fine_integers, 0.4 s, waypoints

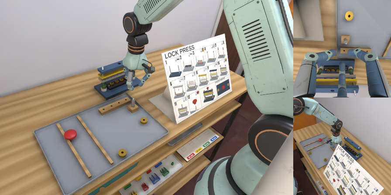R 499 29 130, 1 -1 -100, 45 89 0, 35, tips 0 -26 145, 22 12 145, -23 13 145. Base. Camera -29 428 612, 57 -52 -64, -61 -79 9
49907,2855,12974,7206,30505,-86,3538,0,-2591,14536,2176,1239,14526,-2251,1325,14532,0,0,0

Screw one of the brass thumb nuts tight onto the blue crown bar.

39927,4724,8500,7082,30647,3,3921,0,-2809,14627,2380,1406,14605,-2356,1369,14611,-6,-1,1
